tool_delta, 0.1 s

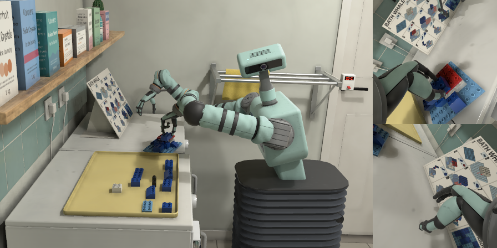R -183 601 2107, 1 100 0, -85 1 -53, 64, tips 13 1 104, 18 78 105, 3 78 105. L -62 611 1816, -2 100 -3, 94 0 -33, 16, tips 12 -19 105, 13 -58 105, 5 -38 52. Base. Camera 1527, 1 30 95, 100 -4 0

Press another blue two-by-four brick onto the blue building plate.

R500500500500500500501t499500500i500500500m500500500 L497502500502502499485t501482495i503517495m500500501 B500500500
